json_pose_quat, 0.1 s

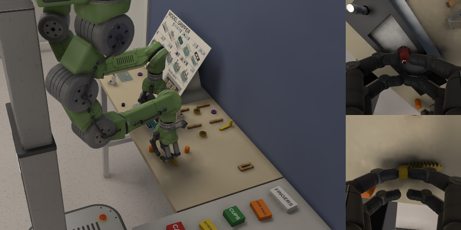R 322 -113 14, 0 0 -100, 19 -98 0, 9, tips 18 -12 131, 18 13 131, -18 12 130, -18 -12 131. L 369 110 70, 0 1 -100, 77 -64 -1, 9, tips 18 14 131, 18 -11 131, -18 -6 128, -18 7 128. Base. Camera -191 -1096 1050, 38 70 -60, 90 -43 8
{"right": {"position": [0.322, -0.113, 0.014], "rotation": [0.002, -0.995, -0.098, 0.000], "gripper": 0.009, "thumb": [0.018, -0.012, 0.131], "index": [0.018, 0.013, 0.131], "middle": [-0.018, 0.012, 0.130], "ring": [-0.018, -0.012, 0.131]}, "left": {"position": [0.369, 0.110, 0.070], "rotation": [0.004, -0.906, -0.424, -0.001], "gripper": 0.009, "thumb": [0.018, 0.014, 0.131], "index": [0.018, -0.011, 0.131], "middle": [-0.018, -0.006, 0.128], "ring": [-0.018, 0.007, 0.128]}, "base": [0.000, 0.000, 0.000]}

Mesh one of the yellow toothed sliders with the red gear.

{"right": {"position": [0.322, -0.113, 0.013], "gripper": 0.000, "thumb": [0.018, -0.010, 0.128], "index": [0.018, 0.007, 0.127], "middle": [-0.018, 0.007, 0.127], "ring": [-0.018, -0.007, 0.128]}, "left": {"position": [0.368, 0.110, 0.067], "gripper": 0.010, "thumb": [0.018, 0.015, 0.131], "index": [0.018, -0.012, 0.130], "middle": [-0.018, -0.007, 0.128], "ring": [-0.018, 0.008, 0.128]}}
